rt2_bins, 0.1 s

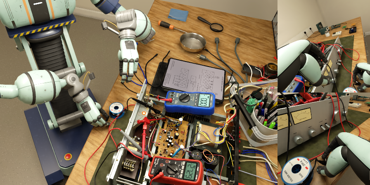R 504 98 17, 13 54 -83, 97 -24 0, 12, tips 15 28 124, 15 65 125, 6 43 74, -10 40 66. L 479 188 214, 24 -25 -94, -94 17 -28, 36, tips 15 -21 125, 24 -73 126, 6 -72 125, -10 -40 66. Camera 1066 -112 879, -55 35 -75, 49 87 5

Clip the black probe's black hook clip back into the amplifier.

0 128 127 131 128 128 128 226 128 128 128 128 128 128 128 128 128 128 128 128 128 128 128 128 128 128 159 128 128 128 128 128 128 128 128 128 128 128 128
